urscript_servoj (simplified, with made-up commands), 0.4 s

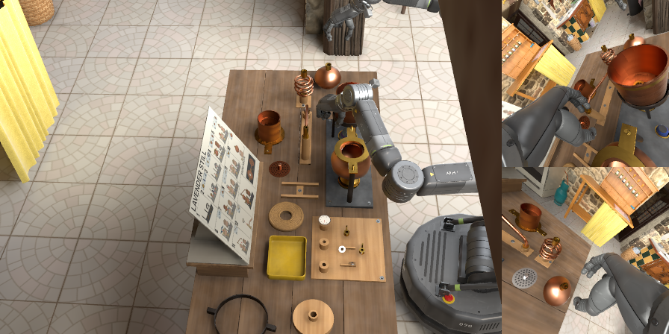R joints 120 54 -101 66 98 -61 1, 657 -401 232, 4 1 -100, 98 18 4, 48, tips 15 15 124, 23 78 125, 6 78 125, -10 40 66, -21 39 59. L joints 106 28 -79 86 79 -69 26, 603 46 228, 3 -2 -100, -83 56 -4, 39, tips 15 -20 124, 24 -74 125, 6 -74 125, -10 -40 66, -21 -39 60. Torso joints 187. Base. Camera 411 1479 1636, 21 -63 -75, -96 -26 -5
right: servoj([2.0897, 0.9429, -1.7662, 1.1574, 1.7064, -1.0563, 0.0260])
right: rq_move(127)
right: set_thumb([0.015, 0.015, 0.124])
right: set_index([0.023, 0.078, 0.125])
right: set_middle([0.006, 0.078, 0.125])
right: set_ring([-0.010, 0.040, 0.066])
right: set_little([-0.021, 0.039, 0.059])
left: servoj([1.8535, 0.4963, -1.3727, 1.5021, 1.3799, -1.2098, 0.4460])
left: rq_move(152)
left: set_thumb([0.015, -0.020, 0.124])
left: set_index([0.024, -0.074, 0.125])
left: set_middle([0.006, -0.074, 0.125])
left: set_ring([-0.010, -0.040, 0.066])
left: set_little([-0.021, -0.039, 0.060])
set_torso([0.187])
set_base([0.000, 0.000, 0.0000])

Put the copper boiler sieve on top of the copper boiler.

right: servoj([2.0889, 0.9342, -1.7680, 1.1556, 1.7008, -1.0545, 0.0335])
right: set_thumb([0.015, 0.016, 0.124])
right: set_little([-0.020, 0.039, 0.059])
left: servoj([1.8490, 0.5000, -1.3714, 1.4949, 1.3841, -1.2056, 0.4353])
left: set_ring([-0.011, -0.040, 0.066])
left: set_little([-0.022, -0.039, 0.060])
set_base([0.006, 0.008, 0.0001])
